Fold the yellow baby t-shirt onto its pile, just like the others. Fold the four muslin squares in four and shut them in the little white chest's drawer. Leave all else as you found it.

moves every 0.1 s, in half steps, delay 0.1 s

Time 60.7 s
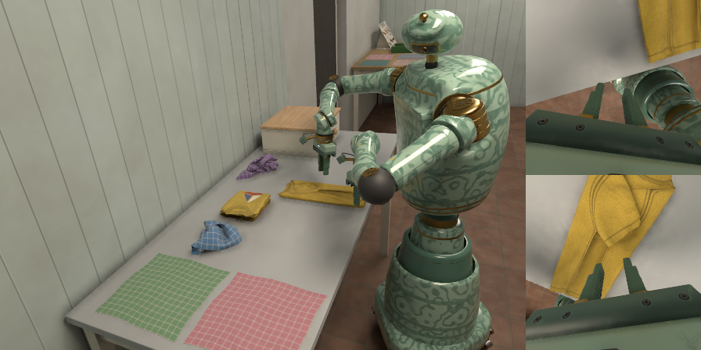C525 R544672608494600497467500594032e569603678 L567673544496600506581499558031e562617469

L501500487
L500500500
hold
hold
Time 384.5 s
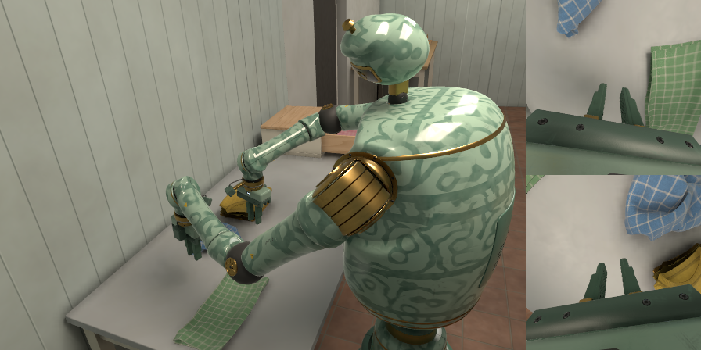C525 R477671529494600503430493571023e545597554 L434672486497600506570506429023e478633427

R513492463496524499500 L515492494497524497500
R514492459496526499500 L517492493497526497500
R513494457496530499500 L519494495498530494500
R514494453494532500500 L521494494498532494503
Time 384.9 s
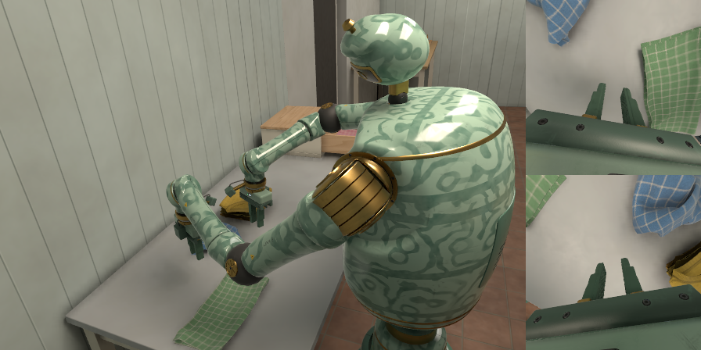C525 R479670522494600502442495581026e544596553 L437670485500600505558504419026e478634426

R517496448493532498500 L523496494498534494500
R517498448493534498503 L524498496496534495500
R516498444496536499500 L524500498496536495500
R516498446496536501500 L522500498499536496500
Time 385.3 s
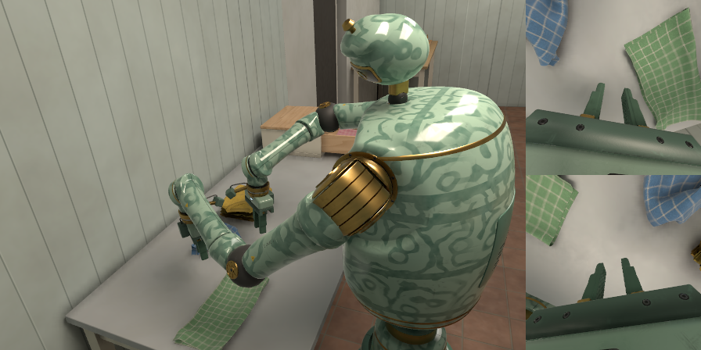C525 R482670512495600499464499593029e542595551 L441670484506600503536500407029e479634426

R516500452499530502500 L520502499499530498500e492498486
R513502463499524502500 L515502500499524498503e488496487
R512504468499520502500 L513502501499520498500e489494489
R512504468500520500500 L513504503499520498500e489494489
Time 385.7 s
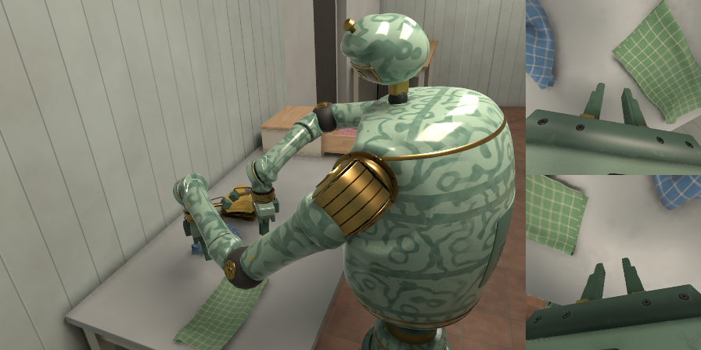C525 R485670502493600499484500599029e540594549 L445670484508600501516500401032e477634424

R516506458501526502500 L518508504500528500500e494498493
R517510448499534502503 L522512504501534498500e504504501
R512514445499538502500 L524516506501536498500
R504516447499536502500 L527518507499536498503
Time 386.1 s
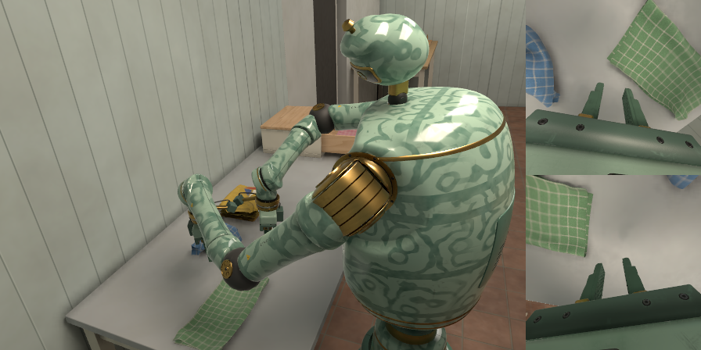C525 R487672493491600501505500600032e536594544 L449672485509600500495500400032e477634423

R495520452499534504500 L529522507498534499500
R488524458499532504500 L529524507498532499500
R484532463497528503500 L529532507498530499500
R484540465497524503500 L529540507496526499500
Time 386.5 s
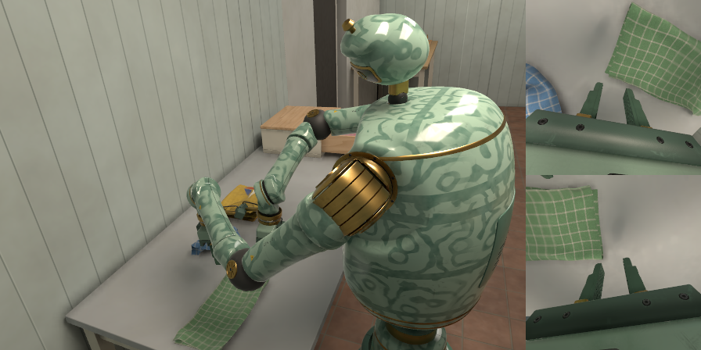C525 R486677483489599503529501596032e531598536 L454677486510599496470499405035e480636425

R486544471497522503500 L529540507496522499500
R489540474497518503500 L524534506498516501500
R494524485499510502500 L513520503500510500500
R498506494
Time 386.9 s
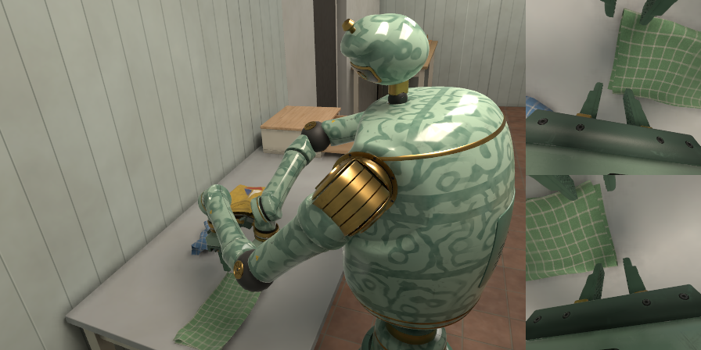C525 R483686477488599502543503590032e530604530 L460686487510599492456497410035e483638426

hold
hold
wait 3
R501500502
L502500499
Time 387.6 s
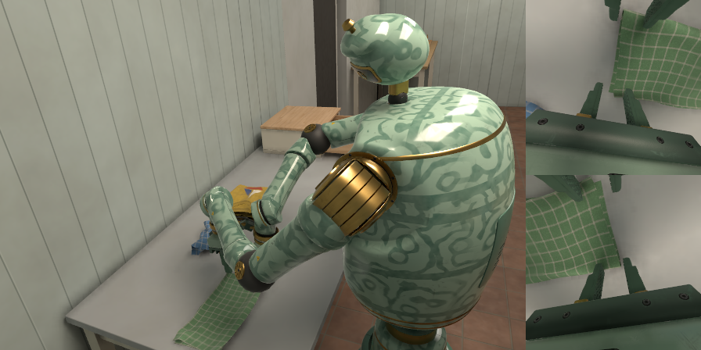C525 R483686477488599502543503590032e530604530 L460686487510599492456497410035e483638426

hold
hold
hold
R502504499 L499504498
R500510500 L497512497
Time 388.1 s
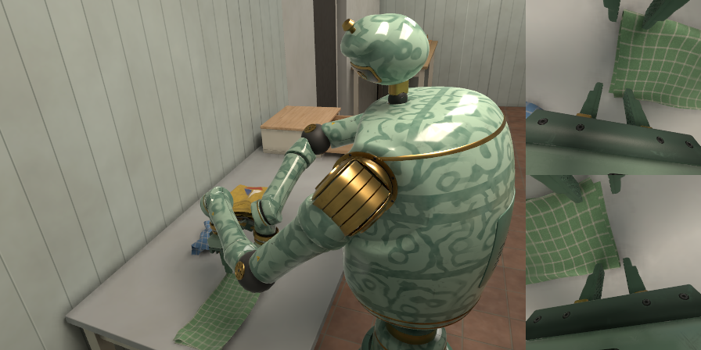C525 R483687478488599502543503590032e530604530 L460687487510599492456497410035e483638426

R500516500 L496518495498500501500
R498518501 L496520495
R498518501 L496520495
R500520500 L496522495
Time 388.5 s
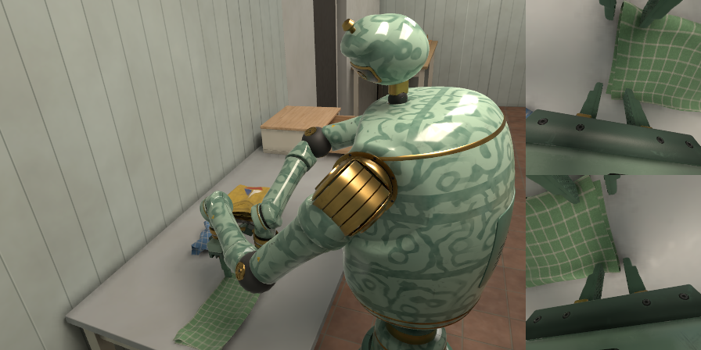C525 R482690478488599502543503590032e530607528 L459690486510599491456496410035e484639425

R500516500 L499518496501500502500
R500510500 L499510498
L501508498
R502506499
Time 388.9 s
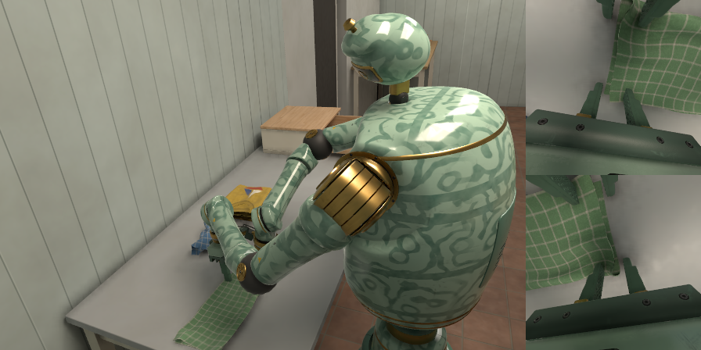C525 R482691478487599502543503590032e531608528 L459692485508599491456496410035e484639425

L499506498
hold
R502504499 L501504498
hold
R499504498500500500495 L499504498499500498494
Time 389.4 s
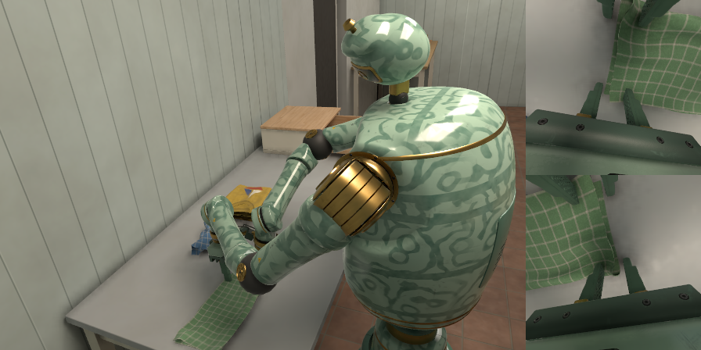C525 R482691478487599502543504590032e530608528 L459692485508599491456496410035e484639425

R499504496 L498504494
R498504494500500500495 L497504490500500500490
R498504494 L497504490
R498504494499500498495 L498504492502500499495
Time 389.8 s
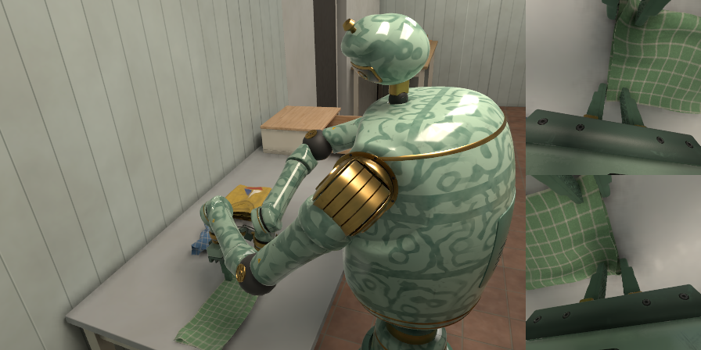C525 R482691476487599502543504590018e530608527 L458692484508599491456495410019e484639424

R498504494 L498504492
R498506494500500500495 L498506492499500498494
R498504494 L495506491
R499504496502500499493 L498504492500500500493
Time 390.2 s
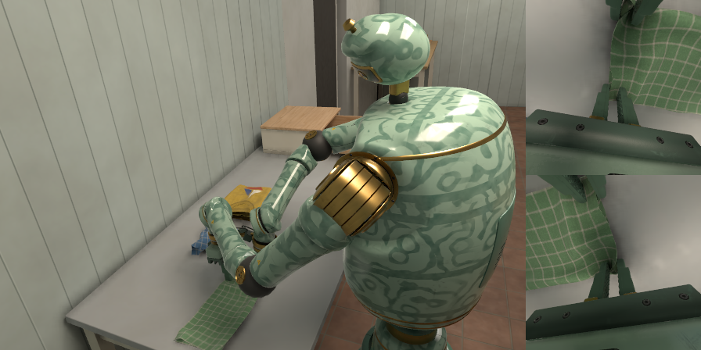C525 R481691476487599502543504590006e530608526 L457692483509599491456496410006e483639423

R499504496502500499493 L498504494500500500493
hold
L501506498
hold
hold
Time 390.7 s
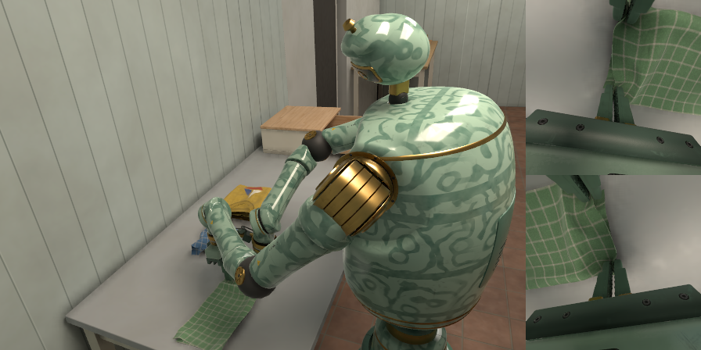C525 R481691475487599502543503590006e530608526 L457692483509599491456496410005e483639422

L501504498
hold
hold
L501506498
hold
hold
hold
L501504498
hold
L501506498500498500495
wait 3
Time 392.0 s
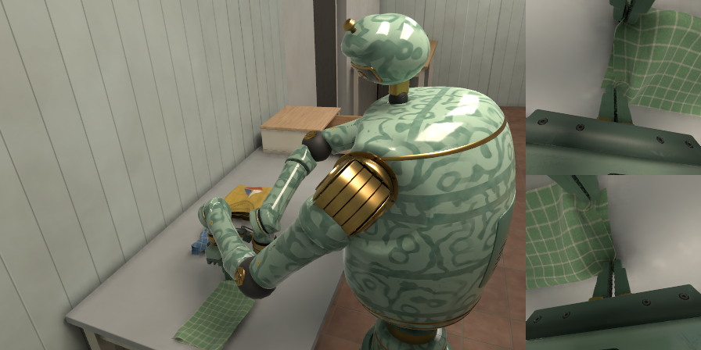C525 R481691475487599503543503590006e530608526 L457692483508599491456496410002e483640422

hold
hold
L502504499
hold
hold
hold
L501506498
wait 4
L502504499
hold
hold
L502506499
R502504499
hold
hold
L501504498
R502506499
hold
hold
